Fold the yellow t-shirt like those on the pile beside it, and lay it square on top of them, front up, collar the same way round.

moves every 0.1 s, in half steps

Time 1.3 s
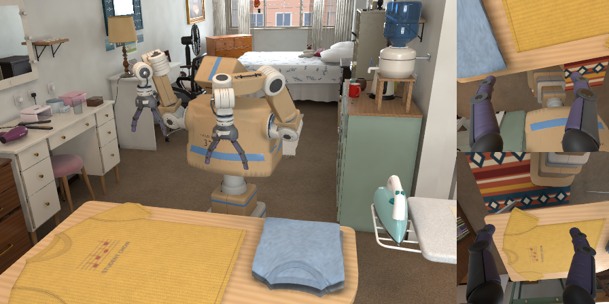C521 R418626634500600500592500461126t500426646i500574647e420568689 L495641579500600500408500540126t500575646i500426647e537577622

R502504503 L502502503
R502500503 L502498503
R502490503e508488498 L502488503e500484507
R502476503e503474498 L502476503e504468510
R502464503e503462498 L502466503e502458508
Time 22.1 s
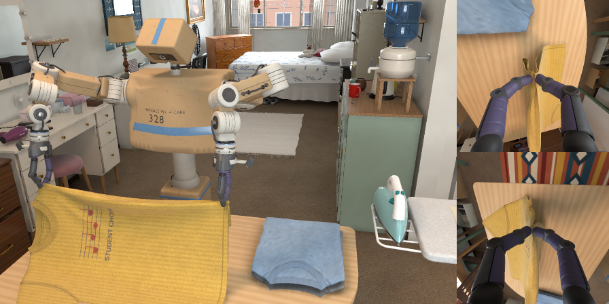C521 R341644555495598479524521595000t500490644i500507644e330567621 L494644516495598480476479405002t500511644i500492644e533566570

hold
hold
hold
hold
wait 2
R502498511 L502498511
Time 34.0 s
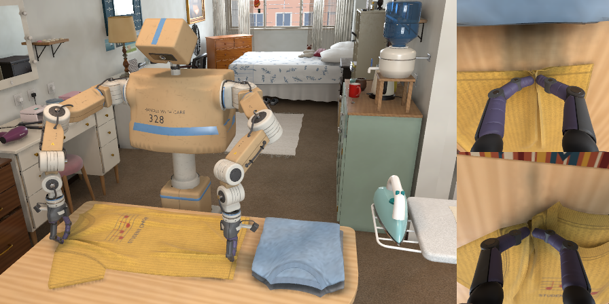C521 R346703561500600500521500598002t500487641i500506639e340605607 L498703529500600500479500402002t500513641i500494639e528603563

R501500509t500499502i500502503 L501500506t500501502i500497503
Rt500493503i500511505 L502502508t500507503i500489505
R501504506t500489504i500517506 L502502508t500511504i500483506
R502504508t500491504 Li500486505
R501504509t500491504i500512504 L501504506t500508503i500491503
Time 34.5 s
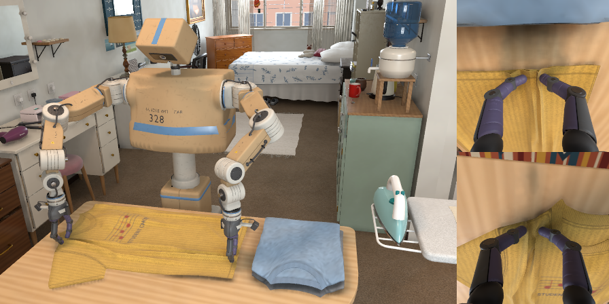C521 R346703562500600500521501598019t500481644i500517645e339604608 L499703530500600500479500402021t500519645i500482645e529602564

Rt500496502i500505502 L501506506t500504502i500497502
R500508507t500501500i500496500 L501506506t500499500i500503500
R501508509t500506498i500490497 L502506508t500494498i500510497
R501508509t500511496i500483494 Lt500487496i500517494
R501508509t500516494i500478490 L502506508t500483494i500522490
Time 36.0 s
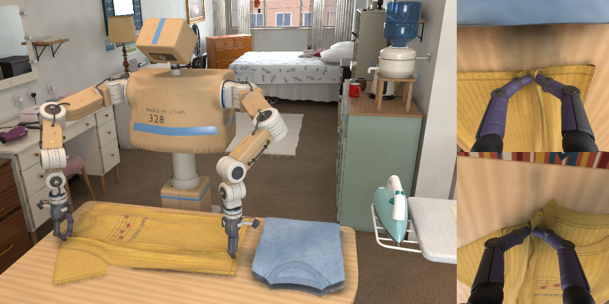C521 R347703565500600499521501598001t500489643i500506643e336604610 L500703533500600500479500402001t500511644i500493643e532602564

hold
hold
Ri500470480 Lt500477488
Lt500477487i500531480
L500506504
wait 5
R500496507 L501496506
R501486509 L501484506
R501472509 L503472505e503476498
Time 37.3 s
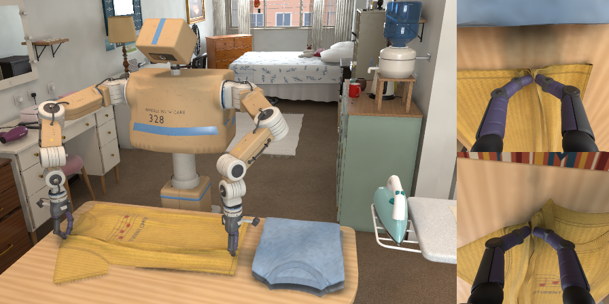C521 R347701566500600500521500598001t500489644i500506643e335602610 L500701534500600500479500402001t500511644i500493643e533601564

R500464512t500523487 L504462507e506468499
R499454514 L506454513502500499500
R502450515502500499500 L505450516
R504448518504500500500 L504448518503500498500
R505446523506500499500 L505448520506500499500
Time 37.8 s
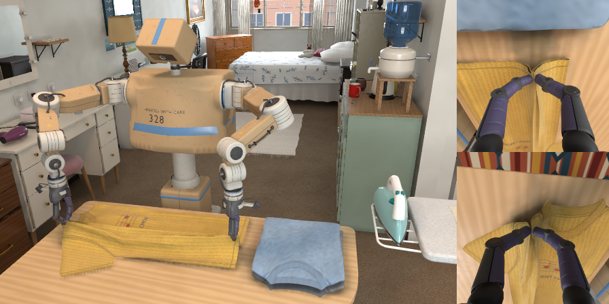C521 R347687570500600501521499598001t500489644i500506643e330594614 L501687538500600502479502402001t500511644i500493643e537592565

R505448523506500499500 L506450525506500499500
R506450525506500499500e497462507 L507448526506500499500
R506450529506500499500e498452508 L507450526e507462507
R506452529e497454511 L505452527503500498500e502452508
R504472518i500469480 L504472518503500498500e498468504
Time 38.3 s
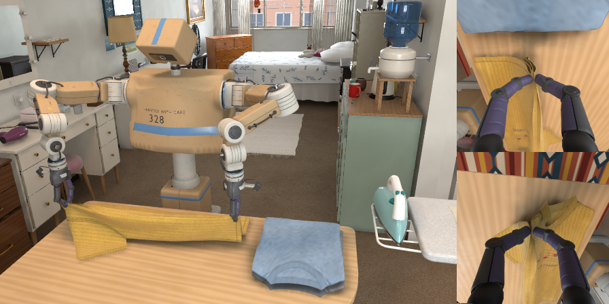C521 R348673577501600505521495598001t500489644i500506643e327583617 L502673544501600505479505402001t500510644i500493643e541582568

R501492509502500499500 L502492508
hold
hold
hold
hold
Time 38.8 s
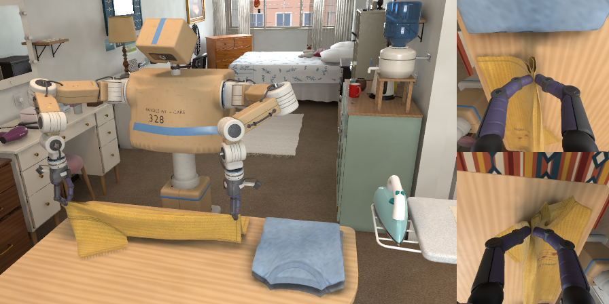C521 R348673577502600506521494598001t500489644i500506643e327582618 L502673544502600506479506402001t500510644i500493643e541581568

hold
hold
hold
hold
hold
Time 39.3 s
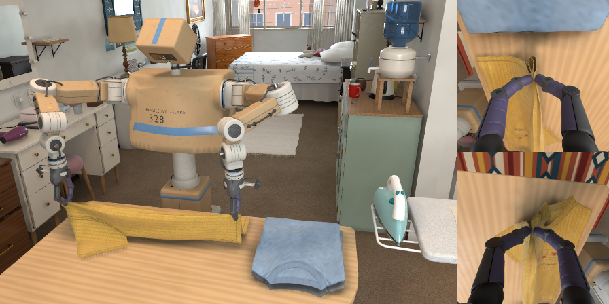C521 R348673577502600506521494598001t500489644i500506643e327582618 L502673545502600506479506402001t500510644i500493643e541581568

hold
hold
hold
hold
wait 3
R502490508502500499500 L502490508
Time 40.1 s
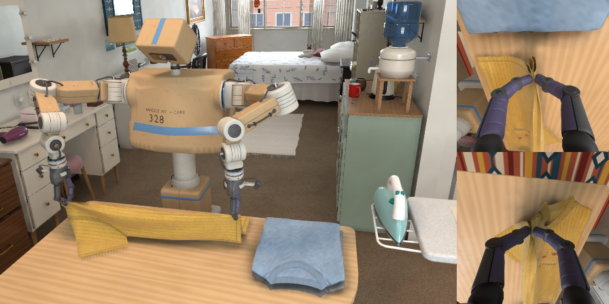C521 R349673577502600506521494598001t500489644i500506643e327582618 L502673545502600506479507402001t500510644i500493643e541581568

R504478514e502480503 L504478514503500501500
R505466523503500501500e502464508 L505466523e504470510
R506458529504500500500e501460513 L506456529503500498500e506456513
R506454534506500499500e500456516 L508454533505500497500e507462515
R509456537506500499500e502458518 L509456537506500499500e508464516
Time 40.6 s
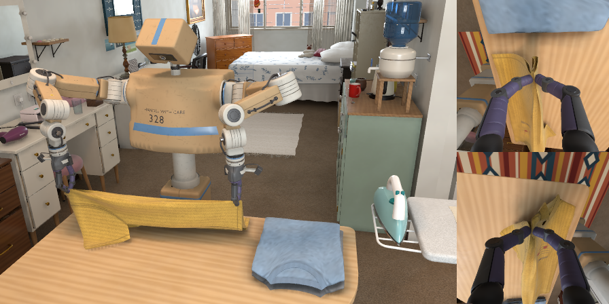C521 R350662584502600509521490597001t500489644i500506643e327574622 L504662551503600509479510403001t500510644i500493643e544574571

R511456540506500499500e500462519 L508458540506500499500e507460519
R510458543508500498500e501460521 L510458543508500498500e507462519
R509460546508500498500e501462521 L511460545508500498500e504460521
R510462548508500498500e499470522 L510462548509500499500e506464522
R510468550511500498500e502468522 L511466549511500498500i500532479
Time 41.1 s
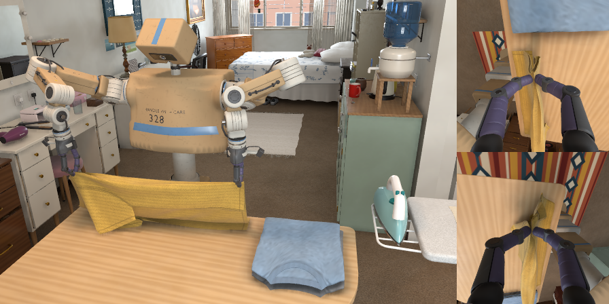C521 R352651595504599515521485597001t500489644i500506643e325564629 L506651562504599515479515403001t500510644i500493644e548563578

R511470552511500498500e503468524 L514470553510500496500
R512474551508500498500i500469479e497478525 L514476553508502498500
R514480553508500498500 L512478554508502498500e509474523
R512484554508500498500 L512482554508500498500e510474524
R511484556506500499500 L513486555508500498500e515486521
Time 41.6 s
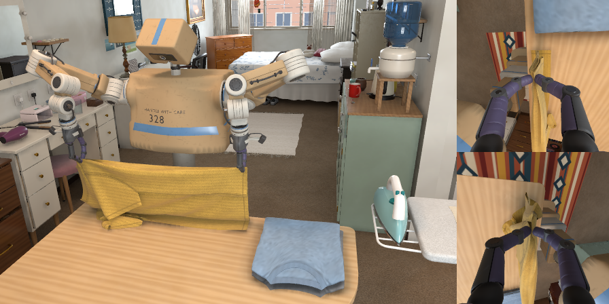C521 R356644611506597522520477595001t500489644i500506643e323559637 L510644578506597522479523405001t500510644i500493644e552558584

R513486555506500499500 L513488555506500499500t500477487e518494517
R514490553506500499500 L512490554506500499500e519496516
R510496543506500499500 L510496543
R507500531 L507500531504500500500
R503500517 L503500517
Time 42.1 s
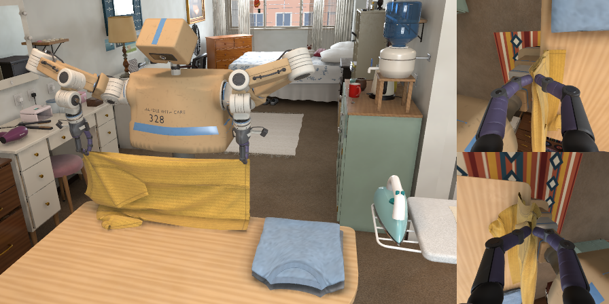C521 R358642622506596526520473594001t500489644i500506643e320559643 L512642590507596526480527406001t500510644i500493644e557558588

hold
hold
hold
hold
hold
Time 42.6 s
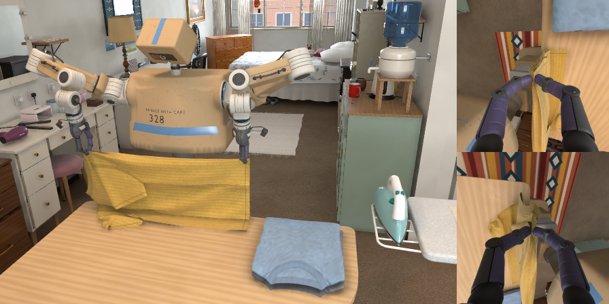C521 R358642622506596526520473594001t500489644i500506643e320559644 L512641590507596527480528406001t500510644i500493644e557558588

hold
hold
hold
hold
hold
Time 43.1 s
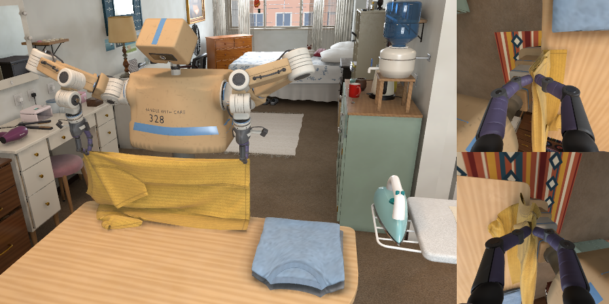C521 R358642622506596526520473594001t500489644i500506643e320559644 L512641590507596527480528406001t500510644i500493644e557558588

hold
hold
hold
hold
hold
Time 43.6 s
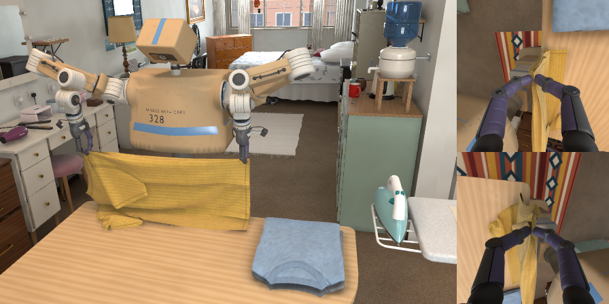C521 R358642622506596526520473594001t500489644i500506643e320559644 L512641590507596527480528406001t500510644i500493644e557558588

hold
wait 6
R502498511502500499500 L500500504502500499500
R504494518504500500500 L501500506504500500500
R505496520504500500500 L501500506504500500500
R504498518504500500500 L501502506503500498500
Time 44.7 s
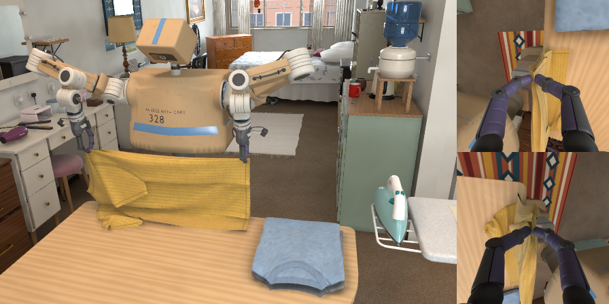C521 R359640625507595529520470593000t500489644i500506644e320558644 L512641590507595529480530407001t500510644i500493644e557558588

R504498514
R502502511
R501508502 L499506498498500501500
R499512494497500499500 L499512494497500502500
R497518488496500500500 L497518488
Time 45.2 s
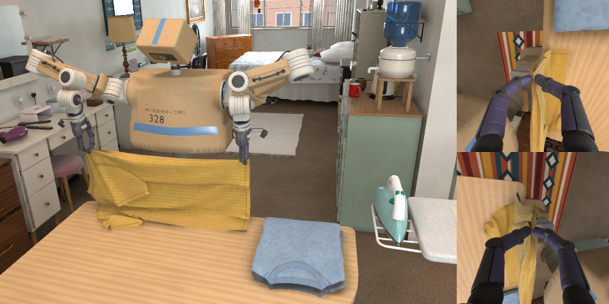C521 R359642625507596528520471594000t500489644i500506644e319559645 L512643589507596529480529407001t500510644i500493644e556558587

R497522483 L497522483498500501500
R495528480498500501500 L496528479497500499500
R494532475 L495532477496500500500
R493536474496500500500 L494536475
R493538474 L495538473
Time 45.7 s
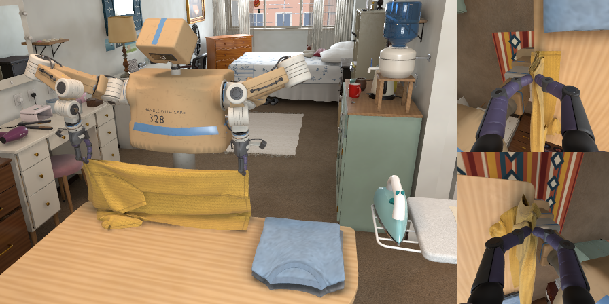C521 R357650618507596527520472594000t500489644i500506643e320563639 L511651582507596527480528406001t500510644i500493644e553562582

R493538474 L493536474497500502500
R495538473497500502500 L494538475
R496540474e510510475 L496540474496500500500e481512481
R494540475 L496540474e482510483
R493540474496500500500 L494538475
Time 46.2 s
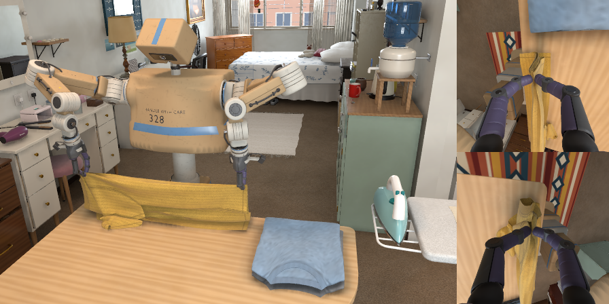C521 R356661610506597525520474594000t500489644i500506643e322567631 L509662574507597525479526406001t500510644i500493644e548567576

R494540475 L494538475497500502500e490526483
R494538475 L494538475e494536483
R495538473497500502500 L494538475496498500500
R493538474 L493538474
R493538474496500500500e501534483 L493536474496500500500
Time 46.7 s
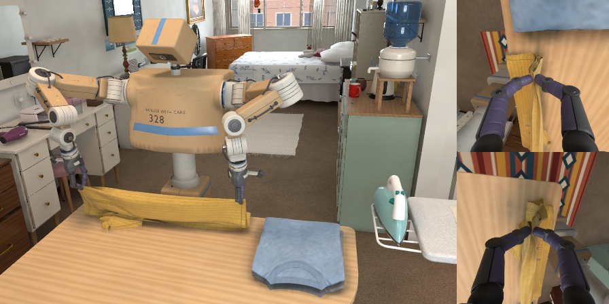C521 R354670603505597524520476595001t500489644i500506643e324574624 L507671567506597523480524405001t500510644i500493644e545575571

R494536471496500500500 L495536473
R494536471496500500500 L494536471497500502500e487530487
R494536471496500500500t500523487 L494536471495500503500e488530488
R493536469494500501500e510528482 L494534471e485524488
R492534467e508532483 L493534469496500500500
